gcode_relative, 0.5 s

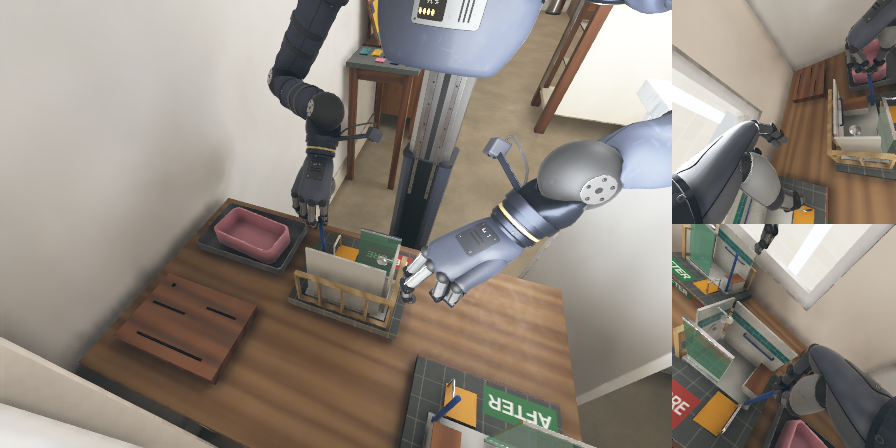R 397 -111 1007, 4 1 -100, 97 26 4, 0, tips 14 38 124, 21 46 124, 3 54 126, -13 47 122, -27 49 109. L 498 150 1089, -1 0 -100, -68 73 0, 75, tips 15 -2 124, 24 -92 125, 7 -91 126, -10 -41 66, -21 -39 59. Base. Camera 784 135 1487, -60 -33 -73, -47 88 -1

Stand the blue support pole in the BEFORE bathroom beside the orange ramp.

T1 G91 G1 X1.6 Y-1.2 Z-7.7
